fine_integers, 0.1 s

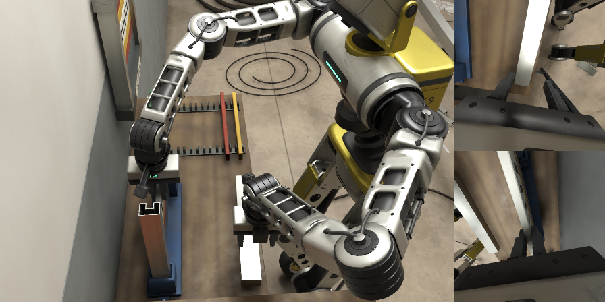R 516 13 912, -2 -9 -100, 98 -20 0, 12. L 321 161 857, -3 -12 -99, -97 23 0, 61. Base. Camera 548 744 1790, -18 -67 -72, -97 26 0
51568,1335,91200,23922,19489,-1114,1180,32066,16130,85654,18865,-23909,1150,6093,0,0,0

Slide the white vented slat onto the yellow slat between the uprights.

51581,1262,91147,23915,19475,-1096,2680,32050,16128,85659,18865,-23911,1152,6093,0,1,3
